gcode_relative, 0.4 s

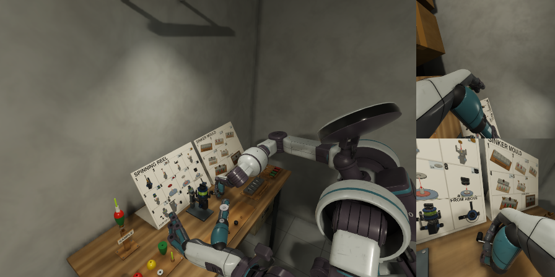R 738 26 0, 28 19 -94, 65 -76 3, 0, tips 24 46 133, 27 68 135, 9 55 83. L 450 531 409, 68 -72 12, -72 -65 24, 119, tips 21 14 152, 30 -130 154, 6 -130 154. Base. Camera 170 866 817, 54 -73 -41, -81 -58 -3

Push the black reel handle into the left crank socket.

T1 G91 G1 X-0.4 Y-0.3 Z10.7 A-0.1 B-0.2 C7.7 S0.0
